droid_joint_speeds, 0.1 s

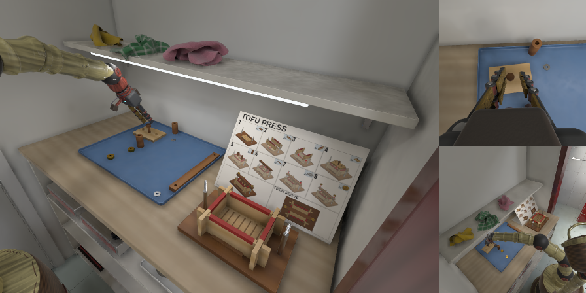R joints -29 15 31 65 -17 41 29, 743 335 101, 51 6 -86, 17 -99 3, 34. Torso joints 16. Base. Camera 278 -572 554, 64 56 -52, 69 -72 6

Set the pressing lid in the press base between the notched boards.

[-0.01, 0.00, 0.01, -0.01, -0.01, -0.01, 0.02, 0.74, 0.000, 0.000, 0.000, 0.00]
